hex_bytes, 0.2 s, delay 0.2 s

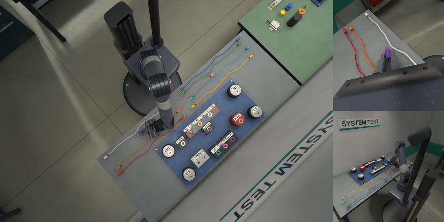R -155 1334 46, -74 62 -25, -31 1 95, 15. Base. Camera 1370, 0 99 14, 100 0 0

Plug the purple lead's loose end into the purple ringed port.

71877757569666F9A1FF9800800800
